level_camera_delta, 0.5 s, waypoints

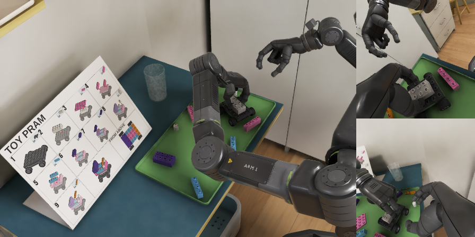R 219 900 1083, -58 64 -50, -65 0 76, 44, tips 15 17 124, 24 76 125, 6 77 125, -10 40 66, -21 39 59. L 113 978 1013, 1 100 0, -85 1 -53, 25, tips 16 -25 124, 24 -65 125, 7 -65 125, -10 -43 56, -22 -42 51. Base. Camera 1034, -6 71 70, 100 8 0

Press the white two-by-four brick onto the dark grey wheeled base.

R499500501500500500501t500500500i500500500m500500500r500500500l500500500 L500501499499500500486t504463485i497517494m499517493r500501500l500500500 B500500500
